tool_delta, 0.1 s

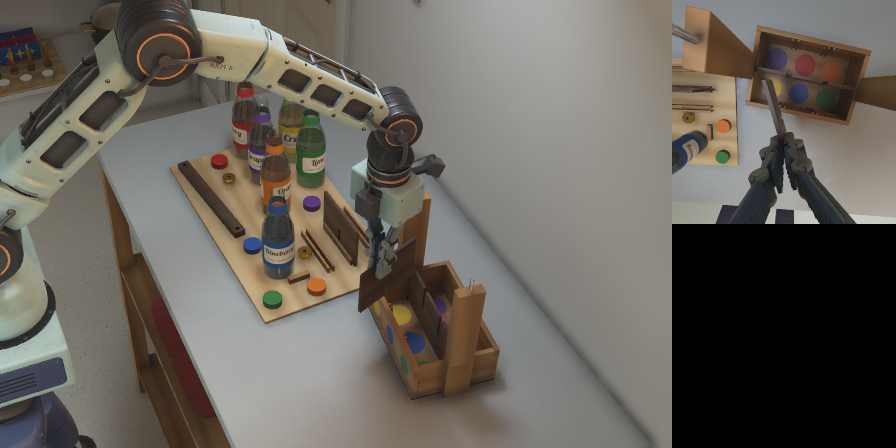R 97 1116 1118, -1 100 0, 71 1 -71, 4. Base. Camera 1309, 2 68 73, 100 -3 0

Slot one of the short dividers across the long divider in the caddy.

R511528497499500519496 B500500500
